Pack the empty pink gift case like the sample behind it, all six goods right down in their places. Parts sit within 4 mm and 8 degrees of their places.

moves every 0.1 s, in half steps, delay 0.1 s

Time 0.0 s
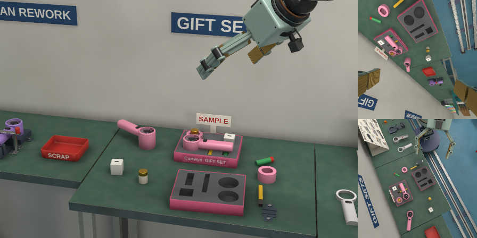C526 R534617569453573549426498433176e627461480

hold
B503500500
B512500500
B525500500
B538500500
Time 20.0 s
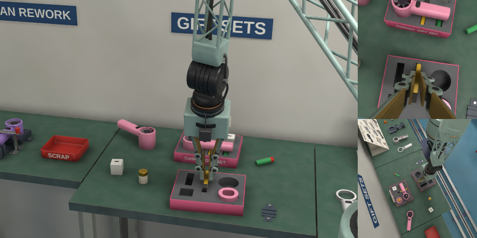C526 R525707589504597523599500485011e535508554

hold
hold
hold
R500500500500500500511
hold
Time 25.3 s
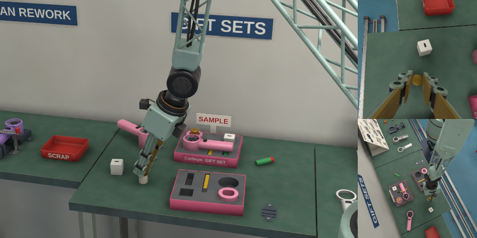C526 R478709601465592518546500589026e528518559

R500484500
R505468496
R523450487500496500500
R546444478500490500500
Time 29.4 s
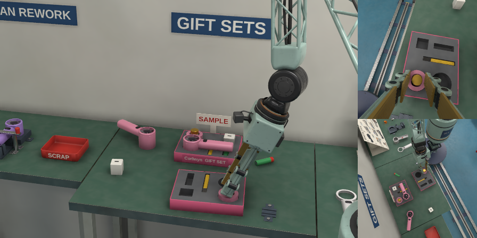C526 R540704570462592506512499599039e570508573

R502472503
R508458514500496500500
R515456529500492500500
R524466545499488498500
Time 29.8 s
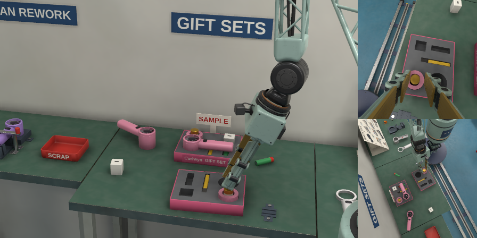C526 R542696572461592505510498600039e575500567

R531480557499486498500
R535492566499484498500
R536498568500482500500
R538502569502482499500
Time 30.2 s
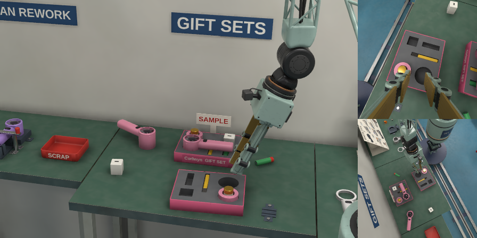C526 R548693583462592500500499600039e583498567

R539506571500482497500
R538504574500480497500
R542504579500480497500
R546506583503478498500
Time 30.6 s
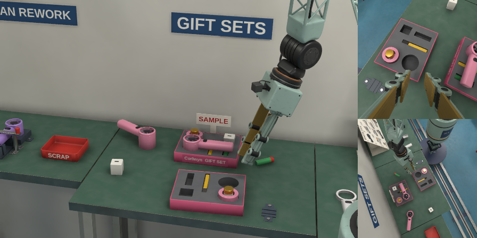C526 R557694599463593494485500599039e591502572

R547506588503478498500
R549512591503478498500
R549520591502476496500
R543530580503478498500
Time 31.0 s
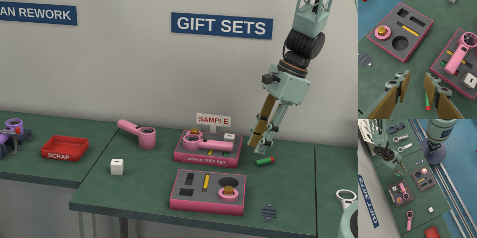C526 R567696617466593488469501595039e599508579

R534544565503482498500
R523548543505488496500
R510544523506494498500
R500528507504498499500
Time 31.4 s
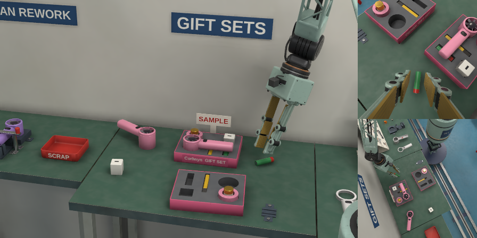C526 R574705630469594484457501590039e603520588

R499512498
hold
hold
hold
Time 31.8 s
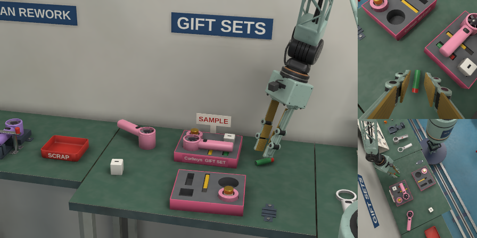C526 R574708630469594485457500590039e603523590

R500514500
R499528498502500499491
R499536498
R500530497
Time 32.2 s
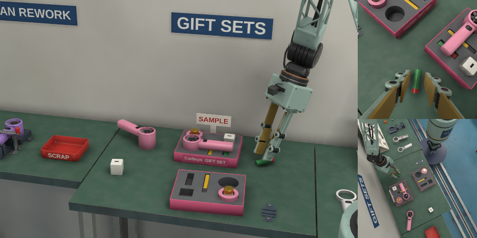C526 R574711630469594485457500590038e603524591

R501518502
hold
R500498500
R500500500500500500470
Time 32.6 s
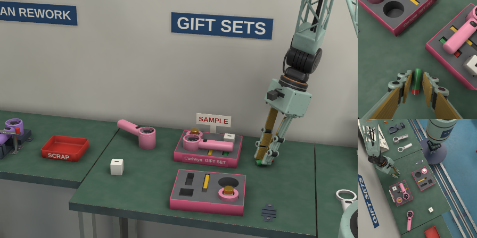C526 R574715630469594485457500590030e603528593

hold
R500500500
hold
hold
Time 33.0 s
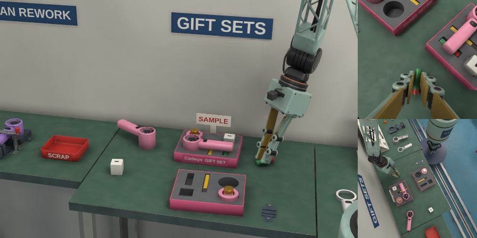C526 R574715630469594485457500590016e603527593

hold
R499484498
R496466498500506500500
R484452489500520500500
R467450480500536500500
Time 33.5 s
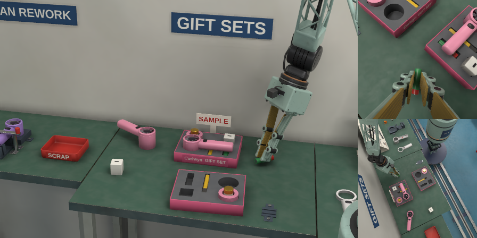C526 R574710629469594487460499592016e602522590

R453458471500548500500
R447468467498552501500
R450482470498550501500
R453486471500548503500
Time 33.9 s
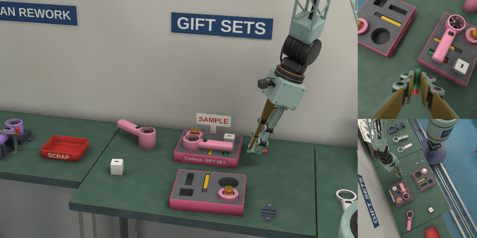C526 R565703624467594497490499599016e597513583

R457490473500544503500
R461492475498540501500
R463494478498536501500
R465494477498534501500
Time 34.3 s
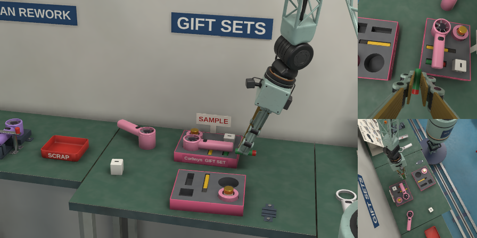C526 R555700618467594509526499597016e587507576

R466494478498534501500
R467494480498532501500
R467496480500532500500
R467494480500532500500
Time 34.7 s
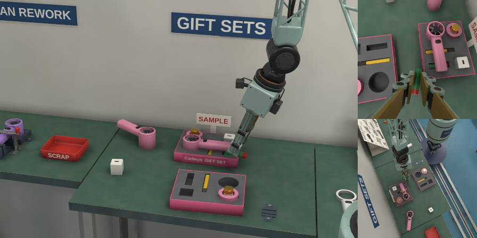C526 R548699614470594516546500589016e581505573

R466494478500534500500
R467494480500534500500
R469494479500534500500
R469494479500534500500
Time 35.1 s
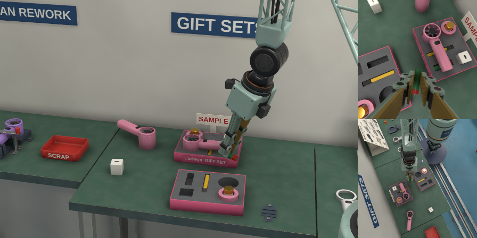C526 R541698610474594523567500575016e571503568

R466494478500536500500
R463494478500536500500
R462492476502536499500
R462494476500536500500
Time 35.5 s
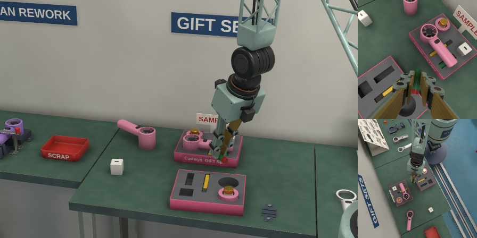C526 R533696605482594529585500552016e556501560

R465494477500536500500
R467494480499536498500
R467496480499536498500
R467498480500534500500
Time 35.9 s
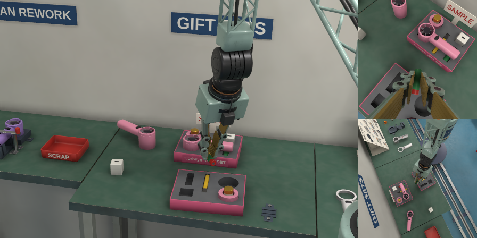C526 R526695601489594533595500531016e548500554

R467500480500532500500
R469502479500532500500
R469508479500534500500
R467522480500534500500
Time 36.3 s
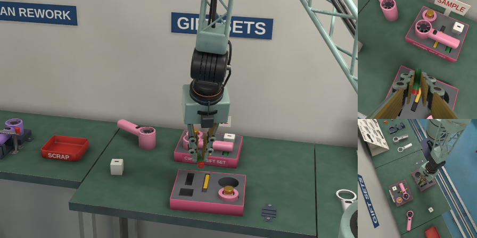C526 R519695596498594534600500507016e537500547

R469534479500530500500
R478540487502518499500
R491534494501508502500
R497520500
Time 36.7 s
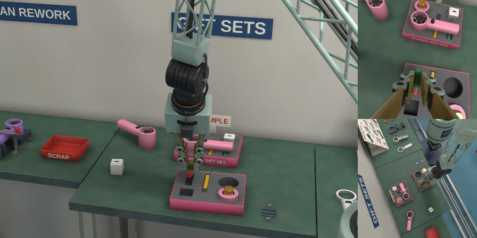C526 R513701592506594534599499486016e526507545

R500506500
hold
hold
R501504502499500498500
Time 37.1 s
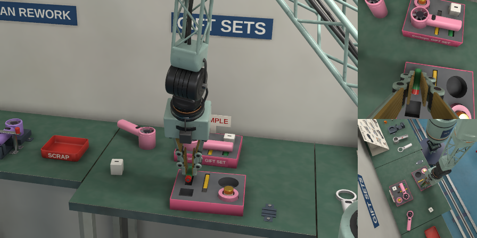C526 R513704592505594534599500485016e525509546

R501510502
R501514502
R500514500
hold
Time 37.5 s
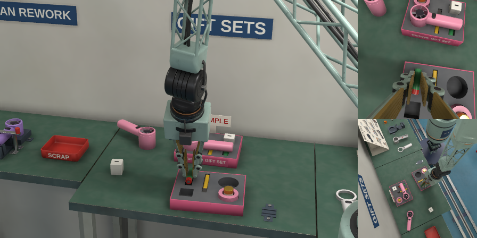C526 R513706593506594534599499485016e524511548

hold
hold
hold
R500500500500502500511
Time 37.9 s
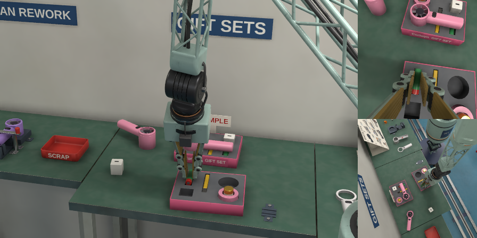C526 R513707593505594534599499485016e523511548

R500500500
R500500500500500500500
hold
R500500500
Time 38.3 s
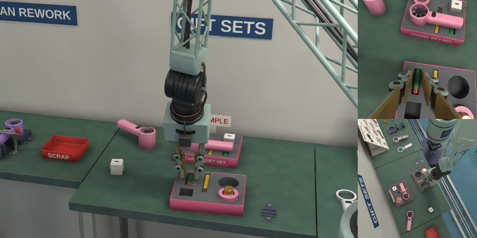C526 R513707593506594534599499485028e523511548

hold
hold
R500484500
R497468502
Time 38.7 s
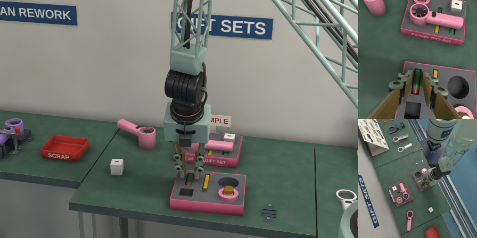C526 R513707593506594534599499485028e523511548

R480452507
R460450513500498500506
R436460521500496500500
R421472528500496500516
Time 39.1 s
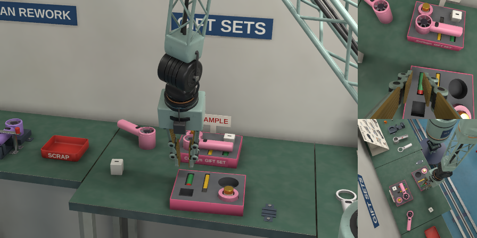C526 R507697595505594534599500486028e526505543

R407484536500496500500
R399488536500494500511
R393490538501494502500
R393490541501494502506
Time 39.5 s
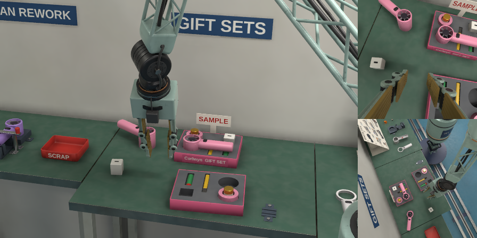C526 R487694602505594533599499489053e521506540

R392492539502494503500
R393502541502494503500
R408518537502494503500
R425536530502494503500
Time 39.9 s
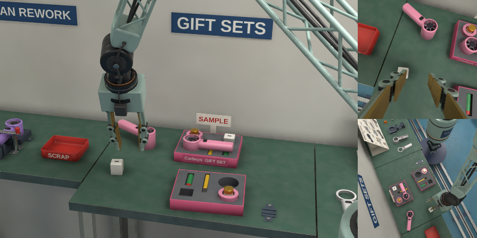C526 R465693610504594533600498492058e512514540

R450542520
R477538513
R495524506
hold
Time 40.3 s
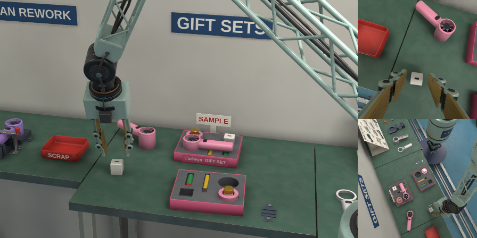C526 R456701614504594533600498494058e505524543

R503502500
hold
hold
hold
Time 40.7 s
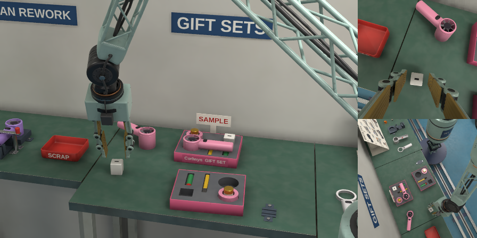C526 R456702614502594534600500495058e505525543

R500516500
R501530502500500500490
R501540502
R500532500
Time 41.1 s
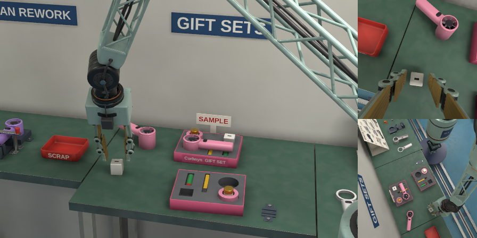C526 R456706614502594534600499494058e504527544

R499520498
R500508500
hold
R500498500500500500482
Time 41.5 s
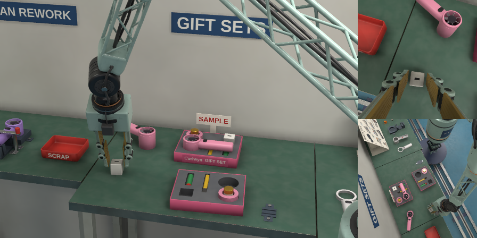C526 R456710614502594534600500495048e503530545

hold
hold
hold
hold
R500500500500500500492
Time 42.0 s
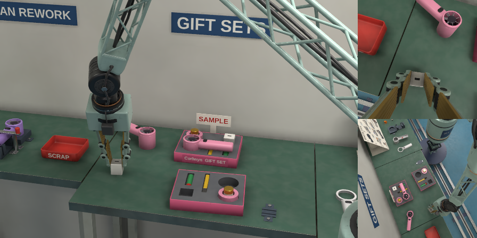C526 R456710614502594534600500495035e503530545

hold
hold
R500486500
R503468498500500500504
R519450485
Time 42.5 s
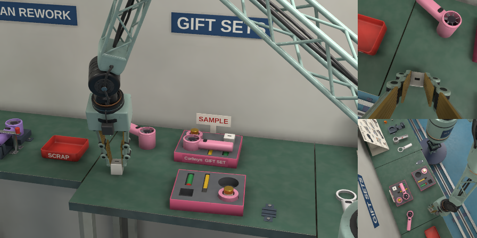C526 R456708614502594534600500495035e504528544

R537444472500502500500
R562450456500504500500
R578462444499504498500
R587476439498506497500
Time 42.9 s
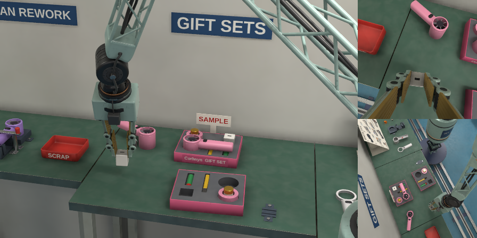C526 R464698609501594535600501494035e509518540

R590482437
R592486435496506495500
R592486435498508497500
R592486435498508497500
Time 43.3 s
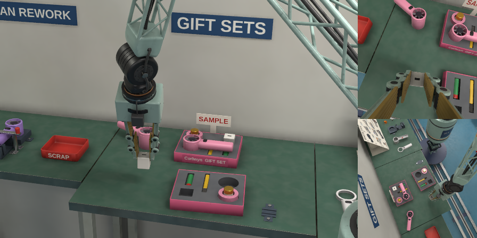C526 R481693595502594535600501491035e516506534

R592488435499506496500
R590496437498506494500
R585508440496506495500
R568526454498506497500
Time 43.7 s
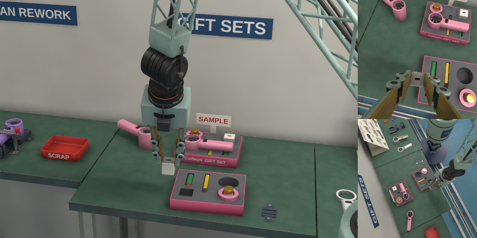C526 R500690581503594535599501487035e523498530

R546542468
R524546485
R511538494
R503520498
